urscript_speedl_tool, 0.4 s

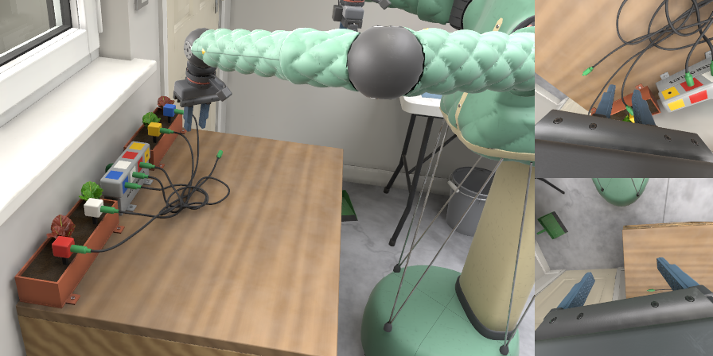R 244 408 1397, 0 100 0, 4 0 -100, 110. L -137 567 1193, -10 98 14, -82 0 -57, 30. Camera 710, 4 51 86, 100 -8 0

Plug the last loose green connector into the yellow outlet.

speedl(in_tool([0.002, -0.001, -0.001, 0.00, 0.00, 0.00]), a=5) # right
rq_move(0) # right
speedl(in_tool([-0.064, -0.179, 0.112, 0.23, 0.01, 1.33]), a=5) # left
rq_move(185) # left
